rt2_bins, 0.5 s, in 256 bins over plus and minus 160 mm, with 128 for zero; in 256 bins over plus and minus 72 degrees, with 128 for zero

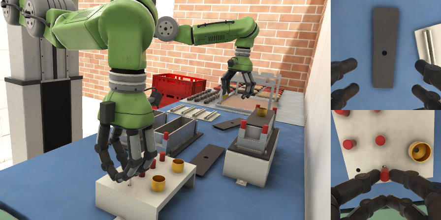R 548 -329 94, 0 0 -100, 100 -8 0, 7, tips 18 -12 146, 18 11 145, -18 6 144, -18 -5 144. L 562 375 141, 0 0 -100, -96 28 0, 71, tips 19 44 146, 18 -44 147, -18 -43 147, -18 44 146. Base. Camera 793 -649 325, -46 85 -27, 87 49 8

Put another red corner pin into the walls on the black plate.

0 110 166 176 128 128 131 255 128 128 128 128 128 128 128 128 128 128 128 128 128 128 128 128 128 128 110 128 128 128 128 128 128 128 128 128 128 128 128 128 128 128
